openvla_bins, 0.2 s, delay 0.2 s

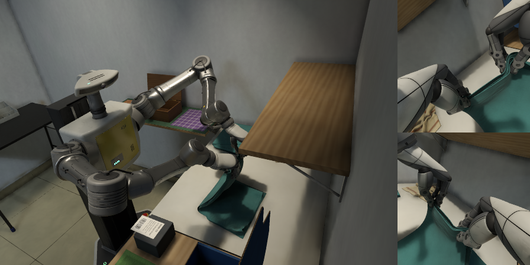R 136 166 1087, 27 63 73, 96 -21 -17, 1, tips 16 38 135, 25 54 136, 8 56 138, -11 52 132. L 196 104 1178, 16 88 46, -82 -14 56, 0, tips 17 -42 134, 26 -56 136, 5 -54 137, -12 -52 132. Base. Camera 904, -10 -85 -52

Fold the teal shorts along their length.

134 135 128 130 126 131 0 128 128 128 128 128 128 128 128 128 128 128 128 134 135 129 129 127 129 0 128 128 129 128 128 128 128 128 128 128 128 128 128 128 128
